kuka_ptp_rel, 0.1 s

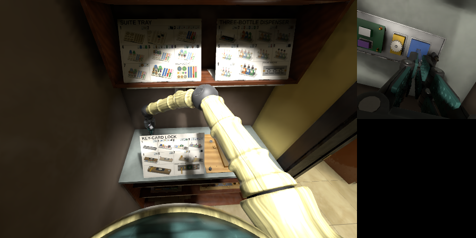R joints 97 -6 48 63 -60 -57 57, 836 188 97, 0 0 -100, 0 100 0, 7. Torso joints 836. Base. Camera 135 -4 844, 76 -4 -65, -5 -100 0

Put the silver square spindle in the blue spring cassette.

PTP_REL {A1 -0.13, A2 -0.08, A3 -0.05, A4 -0.19, A5 0.01, A6 0.01, A7 -0.07}
GRIP(0.3)
